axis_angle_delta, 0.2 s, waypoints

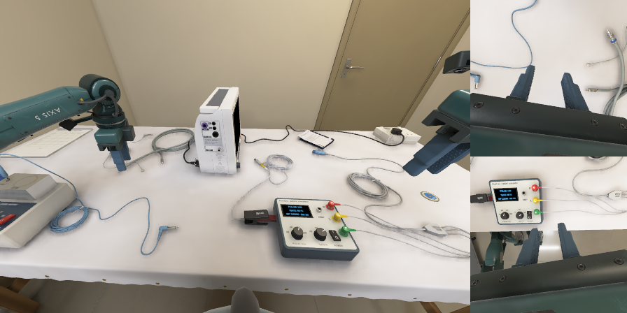R 344 -299 259, 18 3 -98, 19 -98 0, 30. L 502 363 130, -2 11 -99, 95 32 1, 44. Base. Camera 118 4 424, 82 4 -57, 5 -100 0

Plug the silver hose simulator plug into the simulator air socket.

right position: 0.0 0.0 0.0
left position: 0.9 3.1 -0.5; rotation: 0.13 0.04 0.99 14.6
